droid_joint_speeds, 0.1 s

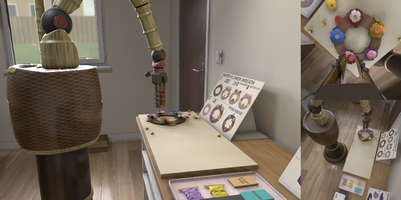R joints -10 32 42 84 -2 22 68, 564 97 100, 0 -1 -100, -83 -55 1, 32. Torso joints 406. Base. Camera -34 -1180 445, 38 90 -22, 92 -39 -2

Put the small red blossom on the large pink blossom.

[-0.06, 0.10, 0.00, -0.08, 0.00, -0.02, 0.06, 0.76, 0.000, 0.000, 0.000, 0.00]
